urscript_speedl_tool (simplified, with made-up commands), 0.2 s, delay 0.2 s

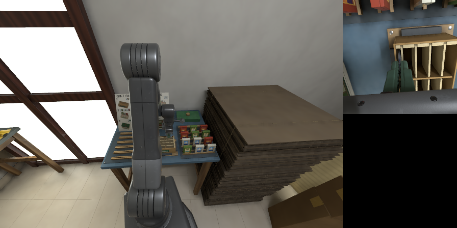R -18 632 529, 0 100 0, 8 0 -100, 3. Base. Camera 1530, 0 63 77, 100 0 0

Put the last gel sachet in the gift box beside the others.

speedl(in_tool([0.000, 0.000, 0.000, 0.00, 0.00, 0.00]), a=5)
rq_move(179)
set_base([0.000, 0.000, 0.00])
